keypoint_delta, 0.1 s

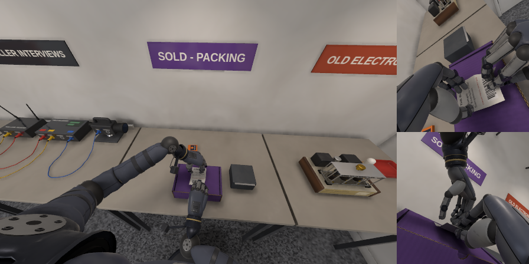R -10 614 280, 10 49 87, 15 -87 47, 0, tips 15 40 124, 21 50 125, 4 53 125, -12 47 121, -28 49 110. L -12 609 345, 0 100 -1, -100 0 -9, 30, tips 15 -24 125, 21 -70 126, 4 -70 126, -12 -70 122, -27 -72 109. Base. Camera 728, 0 69 72, 100 0 0

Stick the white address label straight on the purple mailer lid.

R500501501500502499500503499t502515494i499494497m500497499r500500499l500500500 L511512495504500501495500500t500500500i500500500m500501500l500500500 B500500500
